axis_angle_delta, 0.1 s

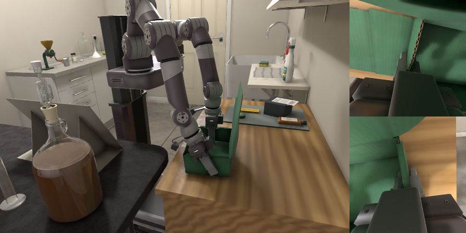R 429 -382 26, 49 3 -87, 16 -99 6, 15. L 370 -158 22, -1 0 -100, 16 -99 0, 9. Base. Camera 578 -1034 519, -37 84 -40, 92 38 -5

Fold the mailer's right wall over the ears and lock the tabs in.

right position: 0.0 0.2 -0.9; rotation: 0.18 -0.91 0.37 0.7; gripper: 1.3
left position: 0.1 -0.1 -0.1; rotation: 0.58 0.81 -0.06 0.1; gripper: 0.6
base: 0.0 0.0 0.0
